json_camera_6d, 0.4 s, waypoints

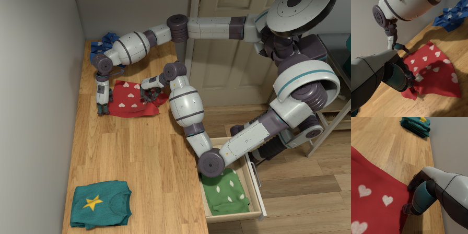R -363 -62 1530, 0 42 91, -22 88 -41, 56, tips 21 19 153, 30 95 155, 6 96 154. L -129 -102 1472, -6 61 79, 99 12 -1, 0, tips 20 -44 153, 32 -60 154, 6 -60 153. Base. Camera 2019, 5 -61 -79
{"right": {"position": [-0.363, -0.062, 1.530], "rotation": [0.975, 0.203, -0.095, -0.224, 0.883, -0.412], "gripper": 0.056, "thumb": [0.021, 0.019, 0.153], "index": [0.030, 0.095, 0.155], "middle": [0.006, 0.096, 0.154]}, "left": {"position": [-0.129, -0.102, 1.472], "rotation": [0.104, -0.780, 0.617, 0.992, 0.122, -0.014], "gripper": 0.000, "thumb": [0.020, -0.044, 0.153], "index": [0.032, -0.060, 0.154], "middle": [0.006, -0.060, 0.153]}, "base": [0.000, 0.000, 0.000]}

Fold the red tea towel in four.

{"right": {"position": [-0.363, -0.059, 1.537], "rotation": [0.974, 0.205, -0.094, -0.225, 0.891, -0.395], "gripper": 0.058, "thumb": [0.022, 0.020, 0.153], "index": [0.030, 0.099, 0.156], "middle": [0.006, 0.096, 0.154]}, "left": {"position": [-0.123, -0.105, 1.469], "rotation": [0.105, -0.780, 0.617, 0.993, 0.121, -0.016], "gripper": 0.000, "thumb": [0.022, -0.053, 0.151], "index": [0.029, -0.056, 0.152], "middle": [0.006, -0.060, 0.154]}, "base": [0.000, 0.000, 0.000]}
